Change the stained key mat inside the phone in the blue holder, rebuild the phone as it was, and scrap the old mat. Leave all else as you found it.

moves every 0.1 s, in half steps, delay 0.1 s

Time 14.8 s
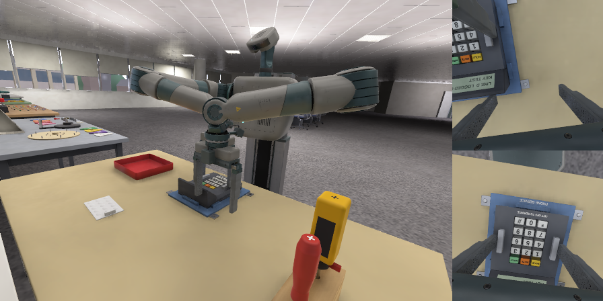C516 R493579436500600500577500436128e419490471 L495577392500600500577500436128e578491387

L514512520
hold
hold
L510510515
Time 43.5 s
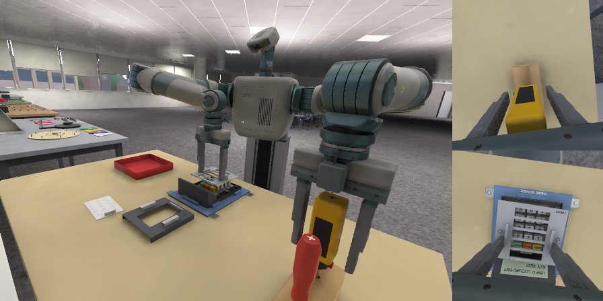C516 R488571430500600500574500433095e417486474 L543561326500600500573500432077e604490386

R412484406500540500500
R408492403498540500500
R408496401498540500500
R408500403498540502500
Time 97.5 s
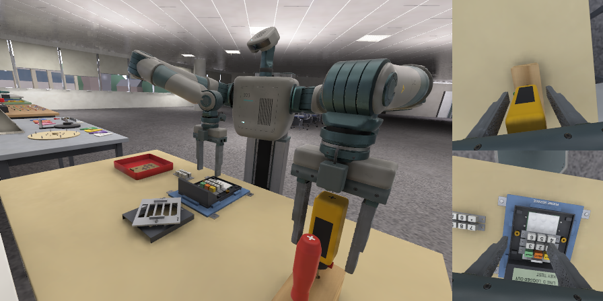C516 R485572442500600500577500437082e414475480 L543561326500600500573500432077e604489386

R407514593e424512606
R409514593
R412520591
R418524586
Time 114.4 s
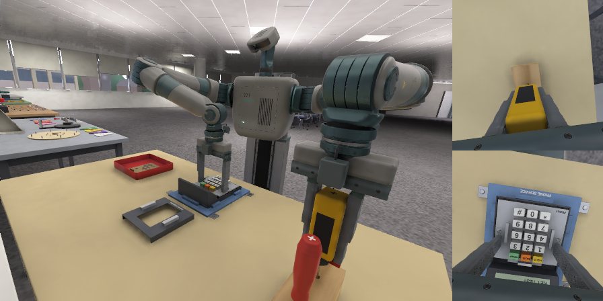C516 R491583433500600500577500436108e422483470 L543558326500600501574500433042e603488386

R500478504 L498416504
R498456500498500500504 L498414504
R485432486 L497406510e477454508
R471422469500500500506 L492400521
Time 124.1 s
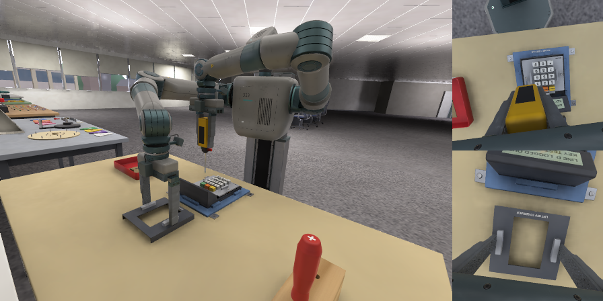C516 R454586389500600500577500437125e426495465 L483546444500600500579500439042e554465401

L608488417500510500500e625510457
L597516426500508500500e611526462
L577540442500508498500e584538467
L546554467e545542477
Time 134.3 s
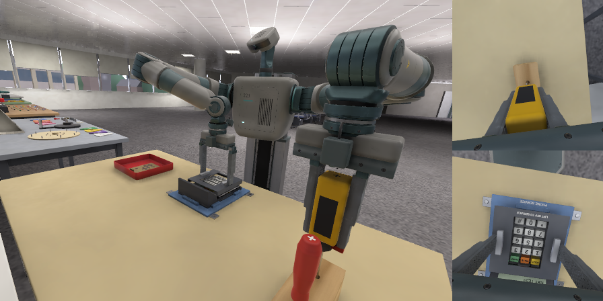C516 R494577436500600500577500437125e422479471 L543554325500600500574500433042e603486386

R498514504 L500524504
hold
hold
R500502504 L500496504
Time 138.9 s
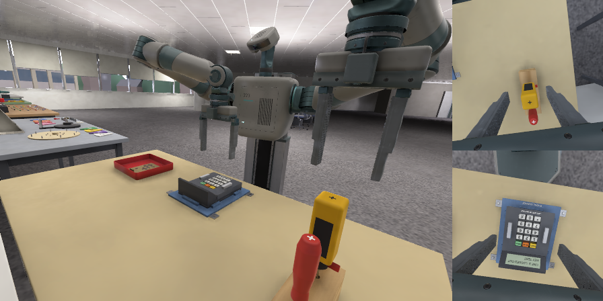C516 R494552437500600500577500437128e422463477 L548525332500600500574500433077e609472390

hold
hold
hold
hold
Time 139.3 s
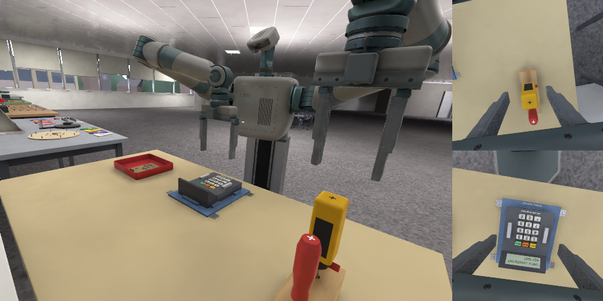C516 R494552436500600500577500437128e422463477 L548525332500600500574500433077e609472390

done
